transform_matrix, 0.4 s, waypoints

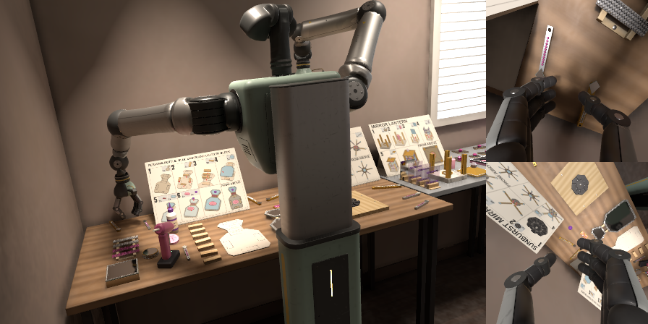R 457 -287 453, 0 1 -100, -80 59 1, 33, tips 0 -27 145, 23 25 147, 0 25 147, -23 25 147. L 584 530 64, 0 0 -100, -39 92 0, 34, tips 0 27 144, 23 -25 147, 0 -25 147, -23 -25 147. Base. Camera -926 454 605, 93 -29 -25, -32 -94 -10
right matrix: -0.593 -0.805 -0.003 0.457 -0.805 0.593 0.013 -0.287 -0.009 0.010 -1.000 0.453; gripper: 0.033; thumb: 0.000 -0.027 0.145; index: 0.023 0.025 0.147; middle: 0.000 0.025 0.147; ring: -0.023 0.025 0.147
left matrix: -0.921 -0.390 0.001 0.584 -0.390 0.921 -0.005 0.530 0.001 -0.005 -1.000 0.064; gripper: 0.034; thumb: 0.000 0.027 0.144; index: 0.023 -0.025 0.147; middle: 0.000 -0.025 0.147; ring: -0.023 -0.025 0.147
base: 0.000 0.000 0.000

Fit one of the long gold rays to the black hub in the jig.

right matrix: -0.600 -0.800 0.001 0.456 -0.800 0.600 0.016 -0.290 -0.013 0.009 -1.000 0.453; gripper: 0.034
left matrix: -0.923 -0.384 0.004 0.583 -0.384 0.923 -0.007 0.527 -0.001 -0.008 -1.000 0.066; gripper: 0.035; thumb: 0.000 0.027 0.145
base: 0.014 0.033 0.000
